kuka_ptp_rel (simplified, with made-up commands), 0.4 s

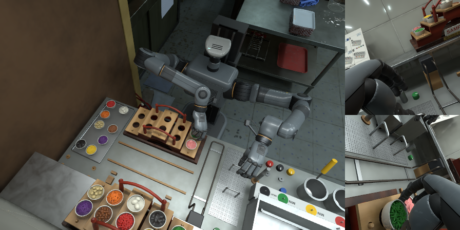R joints 123 51 -84 126 81 -70 62, 450 90 886, 24 -22 -95, 75 66 4, 33, tips 17 11 123, 26 77 125, 6 45 65, -13 42 58. L joints 130 118 -105 108 -88 50 -145, 551 346 980, 44 -19 -88, -89 -21 -41, 36, tips 17 -20 124, 26 -73 125, 6 -73 125, -15 -73 121. Torso joints 347. Base. Camera 980 220 1869, -49 -25 -84, -49 87 3

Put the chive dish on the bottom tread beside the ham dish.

R: PTP_REL {A1 -0.75, A2 -0.25, A3 -0.72, A4 0.70, A5 -1.54, A6 0.36, A7 1.02}
R: GRIP(18.1)
L: GRIP(36.3)
